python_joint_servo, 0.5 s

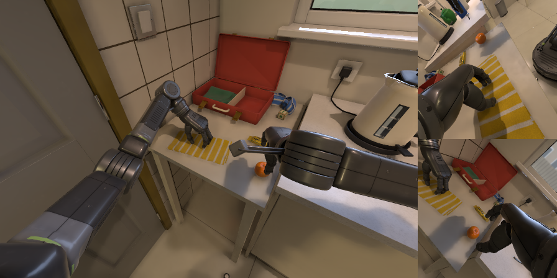R joints 83 30 -72 129 37 -103 80, 456 -58 982, 24 1 -97, 97 5 24, 70, tips 15 5 125, 23 89 126, 6 89 125, -10 40 66, -21 39 60. L joints 66 16 -22 49 69 -104 -81, 589 182 859, -1 -4 -100, 13 99 -4, 38, tips 15 -20 125, 24 -73 126, 6 -73 125, -10 -40 66, -21 -39 60. Torso joints 243. Base. Head 13 38. Camera 121 20 1336, 71 18 -68, 23 -97 -2
right.servo_j([1.454, 0.532, -1.257, 2.253, 0.648, -1.794, 1.402])
right.gripper.move(0.070)
right.move_thumb(0.015, 0.005, 0.125)
right.move_index(0.023, 0.089, 0.126)
right.move_middle(0.006, 0.089, 0.125)
right.move_ring(-0.010, 0.040, 0.066)
right.move_little(-0.021, 0.039, 0.060)
left.servo_j([1.159, 0.285, -0.386, 0.858, 1.200, -1.814, -1.422])
left.gripper.move(0.038)
left.move_thumb(0.015, -0.020, 0.125)
left.move_index(0.024, -0.073, 0.126)
left.move_middle(0.006, -0.073, 0.125)
left.move_ring(-0.010, -0.040, 0.066)
left.move_little(-0.021, -0.039, 0.060)
torso.move(0.243)
base.move(0.000, 0.000, 0.000)
head.move(0.229, 0.663)

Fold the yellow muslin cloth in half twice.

right.servo_j([1.454, 0.532, -1.257, 2.252, 0.648, -1.793, 1.401])
right.move_middle(0.006, 0.090, 0.125)
left.servo_j([1.157, 0.282, -0.387, 0.852, 1.197, -1.809, -1.427])
left.move_thumb(0.015, -0.021, 0.124)
left.move_middle(0.006, -0.072, 0.125)
left.move_ring(-0.010, -0.041, 0.066)
left.move_little(-0.021, -0.039, 0.059)
head.move(0.228, 0.666)
